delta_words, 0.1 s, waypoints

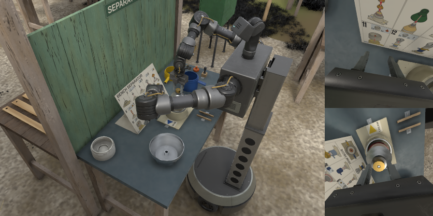R 105 975 1210, 0 100 0, 81 0 -59, 43. L -84 1101 1055, -30 94 17, 50 0 86, 54. Base. Camera 1194, 0 69 73, 100 0 0

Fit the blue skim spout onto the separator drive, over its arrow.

R right 1 up 12 tipaway 0 L right 0 cw 1 B500500499
